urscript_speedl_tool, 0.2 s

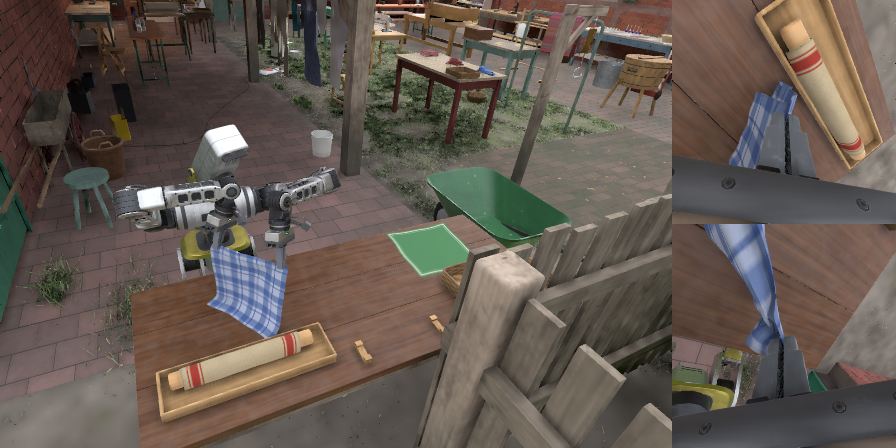R -363 833 1102, -25 95 -20, -37 -29 -88, 3. L -137 832 1009, 4 94 -33, -36 -29 -88, 2. Base. Camera 1079, 3 55 83, 100 -5 0

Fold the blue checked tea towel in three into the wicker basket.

speedl(in_tool([0.025, 0.136, -0.072, -0.32, 0.29, -0.59]), a=5) # right
rq_move(254) # right
speedl(in_tool([0.046, -0.018, -0.111, -0.15, 0.14, -0.67]), a=5) # left
rq_move(254) # left
set_base([0.000, 0.000, 0.00])
